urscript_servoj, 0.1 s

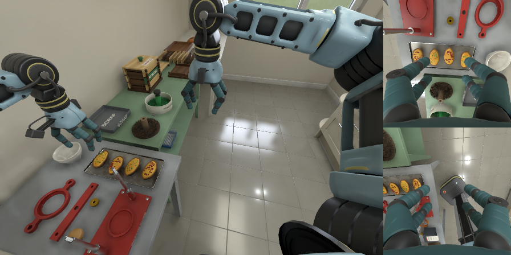R joints 129 45 -110 96 -62 96 -2, 464 -205 342, 0 0 -100, -64 -77 0, 57, tips 19 -37 131, 19 37 131, -19 37 131, -19 -37 131. L joints 100 34 -91 79 -82 97 105, 540 165 250, -1 0 -100, 52 85 0, 58, tips 19 37 131, 19 -37 131, -19 -37 131, -19 37 131. Torso joints 702. Base. Head -22 44. Camera 131 -31 606, 67 -27 -70, -37 -93 0
servoj([2.2551, 0.7856, -1.9160, 1.6802, -1.0878, 1.6818, -0.0398]) # right
rq_move(124) # right
set_thumb([0.019, -0.037, 0.131]) # right
set_index([0.019, 0.037, 0.131]) # right
set_middle([-0.019, 0.037, 0.131]) # right
set_ring([-0.019, -0.037, 0.131]) # right
servoj([1.7500, 0.5852, -1.5826, 1.3870, -1.4335, 1.6933, 1.8274]) # left
rq_move(124) # left
set_thumb([0.019, 0.037, 0.131]) # left
set_index([0.019, -0.037, 0.131]) # left
set_middle([-0.019, -0.037, 0.131]) # left
set_ring([-0.019, 0.037, 0.131]) # left
set_torso([0.702])
set_base([0.000, 0.000, 0.0000])
set_head([-0.3832, 0.7678])

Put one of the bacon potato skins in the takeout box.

servoj([2.2254, 0.7246, -1.9113, 1.5896, -1.0960, 1.6756, -0.0696]) # right
rq_move(123) # right
servoj([1.6481, 0.4932, -1.6251, 1.2516, -1.5064, 1.5735, 1.7802]) # left
rq_move(123) # left
